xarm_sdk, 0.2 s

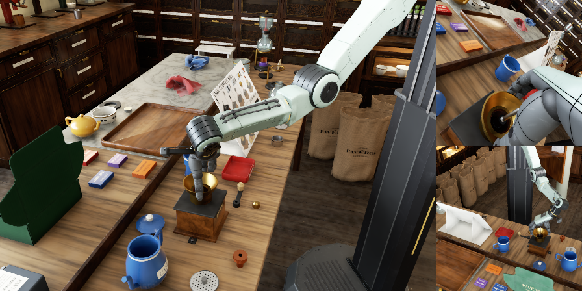R 679 57 166, 0 1 -100, -22 -98 -1, 98, tips 19 -4 149, 31 114 150, 8 114 150, -13 49 73. Base. Camera 821 919 817, -19 -83 -52, -97 22 0
arm.set_servo_cartesian([678.7, 57.1, 166.2, -179.7, 0.2, -12.4])
arm.set_gripper_position(726)
arm.move_thumb(19.1, -3.6, 149.5)
arm.move_index(30.7, 114.3, 150.2)
arm.move_middle(8.3, 113.6, 150.1)
arm.move_ring(-13.3, 48.8, 73.5)
base.move(0.0, 0.0, 0.0)

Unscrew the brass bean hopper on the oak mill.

arm.set_servo_cartesian([678.7, 57.1, 167.2, -180.1, -0.1, 0.6])
arm.set_gripper_position(618)
arm.move_thumb(19.3, 8.0, 151.2)
arm.move_index(30.4, 108.3, 150.9)
arm.move_middle(8.3, 107.2, 150.0)
arm.move_ring(-13.3, 48.8, 71.3)
base.move(-0.2, 0.0, 0.0)
